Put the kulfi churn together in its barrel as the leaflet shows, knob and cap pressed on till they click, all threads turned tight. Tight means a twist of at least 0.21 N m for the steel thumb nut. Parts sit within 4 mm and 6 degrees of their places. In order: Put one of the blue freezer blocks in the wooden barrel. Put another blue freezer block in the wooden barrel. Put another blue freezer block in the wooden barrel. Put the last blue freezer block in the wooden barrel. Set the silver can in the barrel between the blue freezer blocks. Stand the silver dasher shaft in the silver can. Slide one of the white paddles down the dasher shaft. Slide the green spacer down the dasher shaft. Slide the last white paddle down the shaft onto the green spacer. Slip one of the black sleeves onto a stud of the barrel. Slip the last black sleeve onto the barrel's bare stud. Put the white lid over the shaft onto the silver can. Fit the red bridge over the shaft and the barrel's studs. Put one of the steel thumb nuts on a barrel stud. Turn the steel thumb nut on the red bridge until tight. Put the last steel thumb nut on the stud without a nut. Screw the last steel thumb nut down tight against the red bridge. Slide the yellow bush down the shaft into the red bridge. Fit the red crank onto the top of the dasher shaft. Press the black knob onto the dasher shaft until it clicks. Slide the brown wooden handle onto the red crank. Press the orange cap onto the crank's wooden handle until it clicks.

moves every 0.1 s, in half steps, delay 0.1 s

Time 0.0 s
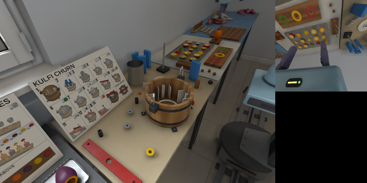C538 R618553501500600500437500422072e677488446

hold
B500503500
B500511500
B500523500
B500534500
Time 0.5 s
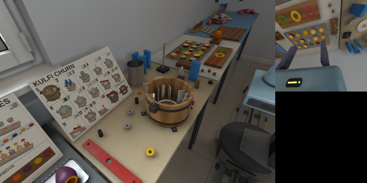C538 R616553499500600500437500422072e675488444

B499544500
B499551500
B500557500
B500562500
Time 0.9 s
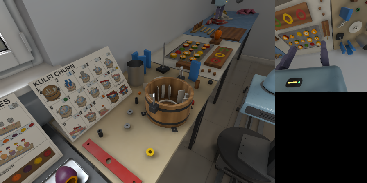C538 R604553483500600500437500422072e664488430

B499563500
B499562500
B500560500
B500555500
